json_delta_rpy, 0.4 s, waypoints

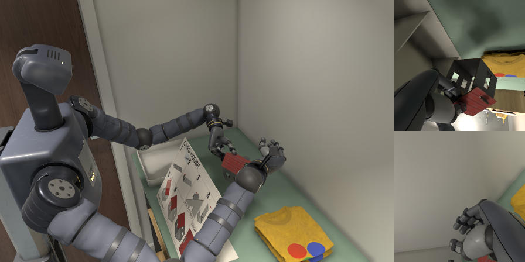R 676 -4 383, 13 98 11, 87 -6 -50, 16, tips 15 31 124, 22 62 125, 3 63 125, -13 63 122, -28 65 110. L 608 162 235, 41 -91 4, 50 26 83, 0, tips 14 -42 124, 21 -52 125, 6 -52 124, -10 -43 56, -22 -42 51. Camera 326 -862 993, 12 85 -52, 98 -18 -6

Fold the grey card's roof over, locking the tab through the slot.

{"right": {"position": {"x": 0.2, "y": 0.0, "z": -0.2}, "thumb": {"thumb_x": 0.1, "thumb_y": -0.2, "thumb_z": 0.0}, "index": {"index_x": 0.0, "index_y": 0.4, "index_z": -0.1}, "middle": {"middle_x": 0.0, "middle_y": 0.1, "middle_z": 0.0}, "ring": {"ring_x": 0.0, "ring_y": 0.1, "ring_z": 0.0}, "little": {"little_x": 0.1, "little_y": 0.1, "little_z": 0.0}}, "left": {"position": {"x": 1.7, "y": 20.5, "z": -81.5}, "rotation": {"roll": -3.0, "pitch": 10.8, "yaw": 4.1}, "thumb": {"thumb_x": 5.0, "thumb_y": -33.0, "thumb_z": -18.0}, "index": {"index_x": -2.5, "index_y": 17.7, "index_z": -8.7}, "middle": {"middle_x": -0.6, "middle_y": 16.1, "middle_z": -10.0}, "ring": {"ring_x": 0.3, "ring_y": 0.6, "ring_z": 0.0}, "little": {"little_x": 0.9, "little_y": 1.3, "little_z": 0.5}}}
